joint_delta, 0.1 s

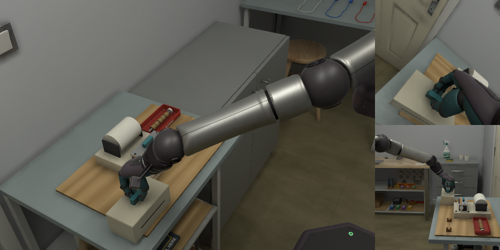R joints -71 94 -57 36 32 41 55, 537 562 934, 0 0 -100, 100 7 0, 10, tips 15 34 124, 24 58 125, 6 58 125, -10 40 63, -21 39 57. Torso joints 882. Camera -15 1057 1732, 47 -63 -62, -82 -57 -5

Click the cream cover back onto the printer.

R484432516574498494446490t501512496i499494498m500494498r500500498l501500497
